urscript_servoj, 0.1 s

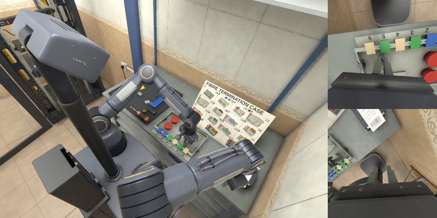R joints 12 -18 -13 114 -23 75 9, 242 -400 250, 0 0 -100, -50 -86 0, 26. L joints -21 68 38 88 -58 65 -106, 379 -141 45, 0 1 -100, 19 98 1, 8. Torso joints 574. Base. Camera -74 -364 902, 48 44 -76, 69 -72 2
servoj([0.2164, -0.3132, -0.2332, 1.9984, -0.4006, 1.3092, 0.1596]) # right
rq_move(195) # right
servoj([-0.3687, 1.1821, 0.6665, 1.5374, -1.0046, 1.1281, -1.8535]) # left
rq_move(237) # left
set_torso([0.574])
set_base([0.000, 0.000, 0.0000])

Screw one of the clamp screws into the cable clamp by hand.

servoj([0.2163, -0.3141, -0.2327, 1.9986, -0.4008, 1.3096, 0.1598]) # right
servoj([-0.3449, 1.2033, 0.7054, 1.5307, -1.0330, 1.1576, -2.1236]) # left
rq_move(203) # left
set_base([0.000, 0.000, 0.0005])
